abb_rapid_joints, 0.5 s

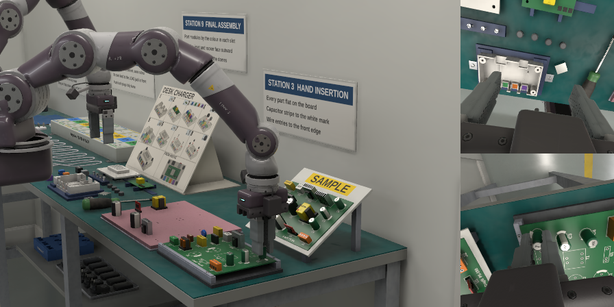R joints 37 58 18 62 0 42 52, 460 -495 41, -1 0 -100, -100 -1 1, 15. L joints 16 28 13 109 0 31 -16, 418 290 155, 0 0 -100, 0 -100 0, 94. Torso joints 765. Base. Camera -356 -1762 555, 49 84 -21, 86 -51 -1
T_ROB_R: MoveAbsJ [37.3,58.0,18.0,62.4,-0.4,41.8,52.4], vmax, fine, tool0;
T_ROB_R: g_MoveTo 14.8;
T_ROB_L: MoveAbsJ [15.9,27.5,13.1,108.8,0.0,30.5,-15.9], vmax, fine, tool0;
T_ROB_L: g_MoveTo 94.0;
Set_torso [764.5];
Set_base [0.0,0.0,0.0];

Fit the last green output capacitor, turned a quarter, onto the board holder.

T_ROB_R: MoveAbsJ [37.6,57.3,18.2,62.8,0.2,41.7,39.7], vmax, fine, tool0;
T_ROB_R: g_MoveTo 9.8;
Set_base [-0.2,0.0,0.0];
